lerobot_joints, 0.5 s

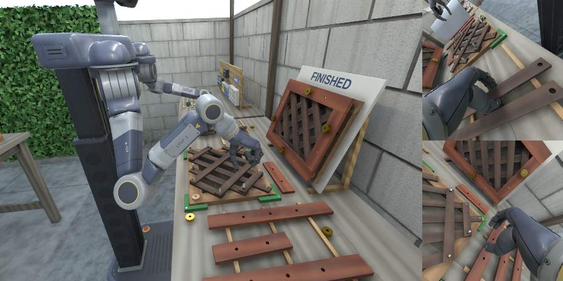R joints 72 34 -59 117 39 -92 -1, 442 -286 173, 1 0 -100, 99 17 1, 41, tips 14 19 124, 24 74 126, 6 75 125, -10 40 66, -22 40 59. L joints 84 65 -104 80 105 -76 -99, 365 340 25, 0 0 -100, 1 100 0, 26, tips 15 -26 124, 23 -66 126, 6 -66 125, -10 -40 59, -21 -40 53. Torso joints 632. Base. Camera 273 -841 536, 10 90 -43, 99 -13 -4
{"right_j1.pos": 72.4, "right_j2.pos": 33.7, "right_j3.pos": -59.2, "right_j4.pos": 117.5, "right_j5.pos": 38.9, "right_j6.pos": -92.0, "right_j7.pos": -0.8, "right_grip.pos": 43, "right_thumb_x.pos": 14.5, "right_thumb_y.pos": 18.7, "right_thumb_z.pos": 124.1, "right_index_x.pos": 23.7, "right_index_y.pos": 74.3, "right_index_z.pos": 125.5, "right_middle_x.pos": 5.9, "right_middle_y.pos": 74.9, "right_middle_z.pos": 124.8, "right_ring_x.pos": -9.8, "right_ring_y.pos": 40.4, "right_ring_z.pos": 66.1, "right_little_x.pos": -21.5, "right_little_y.pos": 39.5, "right_little_z.pos": 59.3, "left_j1.pos": 83.7, "left_j2.pos": 65.3, "left_j3.pos": -103.8, "left_j4.pos": 79.9, "left_j5.pos": 105.5, "left_j6.pos": -75.6, "left_j7.pos": -98.7, "left_grip.pos": 27, "left_thumb_x.pos": 15.1, "left_thumb_y.pos": -25.7, "left_thumb_z.pos": 124.3, "left_index_x.pos": 23.4, "left_index_y.pos": -66.5, "left_index_z.pos": 125.6, "left_middle_x.pos": 6.3, "left_middle_y.pos": -66.4, "left_middle_z.pos": 125.1, "left_ring_x.pos": -9.5, "left_ring_y.pos": -40.0, "left_ring_z.pos": 58.9, "left_little_x.pos": -21.2, "left_little_y.pos": -39.7, "left_little_z.pos": 53.3, "t1.pos": 631.6, "forward.pos": 0.0, "left.pos": 0.0, "turn_left.pos": 0.0}

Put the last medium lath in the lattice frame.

{"right_j1.pos": 72.5, "right_j2.pos": 33.6, "right_j3.pos": -59.2, "right_j4.pos": 117.5, "right_j5.pos": 38.8, "right_j6.pos": -91.9, "right_j7.pos": -0.9, "right_grip.pos": 43, "right_thumb_x.pos": 14.5, "right_thumb_y.pos": 18.8, "right_thumb_z.pos": 124.1, "right_index_x.pos": 23.7, "right_index_y.pos": 75.2, "right_index_z.pos": 125.5, "right_middle_x.pos": 5.9, "right_middle_y.pos": 74.7, "right_middle_z.pos": 124.7, "right_ring_x.pos": -9.8, "right_ring_y.pos": 40.2, "right_ring_z.pos": 65.6, "right_little_x.pos": -21.3, "right_little_y.pos": 39.5, "right_little_z.pos": 58.7, "left_j1.pos": 85.2, "left_j2.pos": 70.8, "left_j3.pos": -100.3, "left_j4.pos": 88.0, "left_j5.pos": 108.6, "left_j6.pos": -77.4, "left_j7.pos": -90.7, "left_grip.pos": 11, "left_thumb_x.pos": 16.0, "left_thumb_y.pos": -36.6, "left_thumb_z.pos": 121.5, "left_index_x.pos": 22.6, "left_index_y.pos": -60.7, "left_index_z.pos": 124.3, "left_middle_x.pos": 6.5, "left_middle_y.pos": -62.2, "left_middle_z.pos": 123.8, "left_ring_x.pos": -10.0, "left_ring_y.pos": -41.4, "left_ring_z.pos": 56.3, "left_little_x.pos": -21.3, "left_little_y.pos": -40.9, "left_little_z.pos": 51.1, "t1.pos": 632.0, "forward.pos": 0.0, "left.pos": 0.0, "turn_left.pos": 0.0}
